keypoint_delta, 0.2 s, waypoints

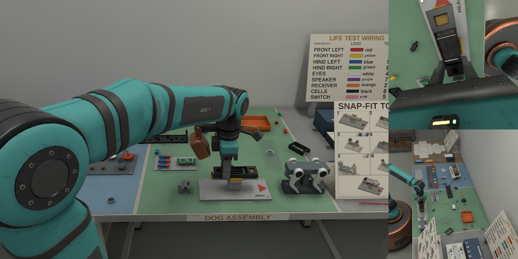R 97 535 712, 0 100 0, 3 0 -100, 41. Camera 616, 0 48 87, 100 0 0

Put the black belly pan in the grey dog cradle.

R499505500501500494500501504
